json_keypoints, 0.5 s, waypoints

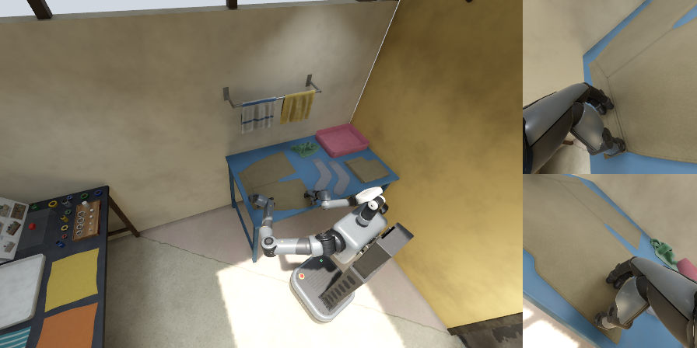R 464 -111 18, 0 -1 -100, 98 -18 0, 60, tips 17 9 124, 27 85 125, 6 85 125, -16 86 121. L 668 248 20, 0 -1 -100, -98 19 0, 60, tips 17 -9 124, 27 -85 125, 6 -85 125, -16 -85 121. Base. Camera -106 828 1469, 52 -41 -75, -58 -81 5
{"right": {"points": [463.5, -109.4, 137.7, 424.5, -103.6, 17.6, 502.8, -117.7, 17.8], "thumb": [17.0, 8.7, 123.8], "index": [27.0, 84.7, 124.8], "middle": [5.6, 84.8, 124.6], "ring": [-16.0, 85.5, 121.2]}, "left": {"points": [667.6, 248.6, 139.9, 628.6, 254.9, 19.8, 706.8, 240.1, 20.0], "thumb": [17.1, -8.7, 123.8], "index": [27.0, -84.7, 124.8], "middle": [5.6, -84.7, 124.6], "ring": [-16.0, -85.4, 121.1]}, "base": [0.0, 0.0, 0.000]}

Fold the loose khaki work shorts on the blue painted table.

{"right": {"points": [462.9, -109.7, 134.5, 427.9, -104.7, 14.5, 497.8, -117.3, 14.5], "thumb": [17.0, 12.8, 123.8], "index": [27.0, 80.0, 124.8], "middle": [5.6, 80.3, 124.3], "ring": [-16.0, 80.6, 121.2]}, "left": {"points": [667.7, 248.6, 136.8, 633.0, 254.1, 16.7, 702.6, 241.0, 16.9], "thumb": [17.1, -12.6, 123.8], "index": [27.0, -79.7, 124.8], "middle": [5.6, -79.7, 124.5], "ring": [-16.0, -80.4, 121.1]}}
